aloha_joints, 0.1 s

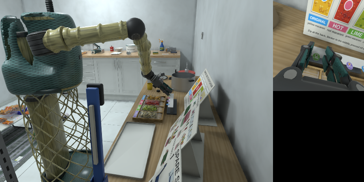R joints 99 2 45 93 44 65 129, 834 94 93, 74 -15 -65, -19 -98 0, 36. Torso joints 773. Camera 610 -1231 599, -2 94 -35, 100 1 -4
[1.733, 0.028, 0.781, 1.626, 0.764, 1.141, 2.256, 0.33, 0.773]

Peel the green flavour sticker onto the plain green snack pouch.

[1.721, 0.024, 0.778, 1.609, 0.758, 1.134, 2.254, 0.33, 0.773]
